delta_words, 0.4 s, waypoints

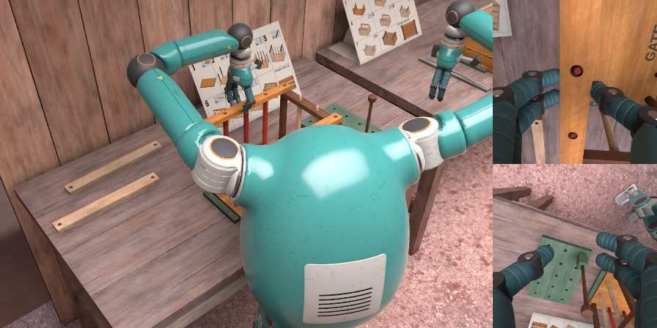R 545 854 1303, -1 100 0, -48 0 -88, 41, tips 0 -30 145, 12 28 147, -12 29 146. L -26 935 1352, -1 100 3, 63 3 -78, 24, tips 0 22 145, 12 -20 147, -12 -20 147. Base. Camera 1179, -1 65 76, 100 1 0

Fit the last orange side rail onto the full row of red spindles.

R right 0 open 1t500500500i500501500m500501500 L left 1 up 9 open 10t500506500i500494500m500494500 B500500500
